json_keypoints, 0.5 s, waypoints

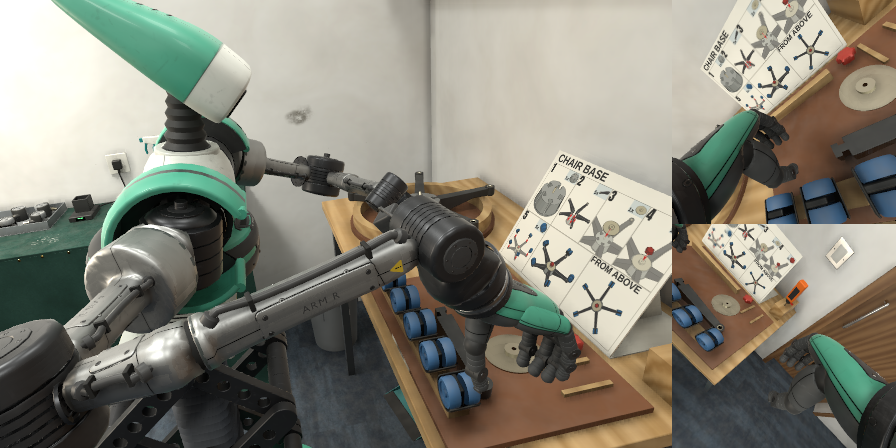R 387 -428 264, -1 0 -100, 97 26 -1, 49, tips 15 15 124, 21 79 125, 4 79 125, -13 80 122, -28 81 109. L 483 20 123, 0 15 -99, -99 -11 -2, 39, tips 15 -20 124, 21 -73 125, 4 -74 125, -12 -74 122, -27 -77 109. Base. Camera 167 -798 637, 13 90 -41, 98 -18 -9
{"right": {"points": [388.3, -427.5, 383.7, 353.2, -436.6, 264.2, 419.9, -418.5, 263.2], "thumb": [15.2, 14.5, 124.3], "index": [20.7, 78.5, 125.4], "middle": [4.1, 78.8, 125.1], "ring": [-12.7, 79.6, 121.9], "little": [-27.8, 81.1, 109.2]}, "left": {"points": [482.6, 2.0, 241.3, 453.5, 17.0, 122.2, 512.0, 23.4, 123.2], "thumb": [15.1, -19.9, 124.2], "index": [20.8, -73.5, 125.1], "middle": [4.1, -73.9, 125.1], "ring": [-12.2, -74.0, 122.1], "little": [-27.4, -76.8, 109.0]}, "base": [0.0, 0.0, 0.000]}

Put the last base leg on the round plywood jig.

{"right": {"points": [388.2, -427.5, 383.4, 352.8, -436.6, 263.9, 419.9, -418.4, 262.9], "thumb": [15.3, 14.7, 124.2], "ring": [-12.6, 79.7, 122.0], "little": [-27.8, 80.8, 109.2]}, "left": {"points": [465.0, -135.2, 223.7, 437.8, -112.7, 105.2, 496.8, -116.9, 105.6], "thumb": [15.3, -20.2, 124.4], "index": [20.9, -73.0, 125.5], "middle": [4.1, -73.8, 125.1], "ring": [-12.2, -73.9, 122.1], "little": [-27.3, -76.5, 109.0]}}
